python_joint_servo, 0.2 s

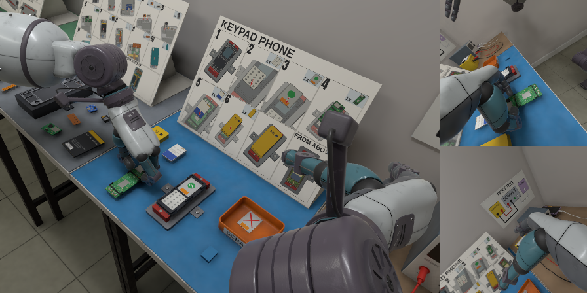R joints 79 64 -16 143 -136 87 -51, 664 -257 293, 66 60 -45, 63 -77 -11, 119, tips 21 -14 152, 30 130 154, 6 130 155. L joints 117 59 -85 118 106 -58 -37, 615 127 13, 0 0 -100, -1 100 0, 17, tips 24 -31 134, 26 -83 136, 9 -55 80. Torso joints 275. Camera 321 -302 586, 59 43 -68, 65 -75 9
right.servo_j([1.374, 1.111, -0.278, 2.489, -2.369, 1.526, -0.882])
right.gripper.move(0.119)
right.move_thumb(0.021, -0.014, 0.152)
right.move_index(0.030, 0.130, 0.154)
right.move_middle(0.006, 0.130, 0.155)
left.servo_j([2.046, 1.027, -1.486, 2.054, 1.845, -1.016, -0.642])
left.gripper.move(0.017)
left.move_thumb(0.024, -0.031, 0.134)
left.move_index(0.026, -0.083, 0.136)
left.move_middle(0.009, -0.055, 0.080)
torso.move(0.275)

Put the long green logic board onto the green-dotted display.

left.servo_j([2.064, 1.025, -1.466, 2.055, 1.863, -1.042, -0.628])
left.gripper.move(0.002)
left.move_thumb(0.025, -0.044, 0.128)
left.move_index(0.028, -0.069, 0.130)
left.move_middle(0.009, -0.055, 0.079)
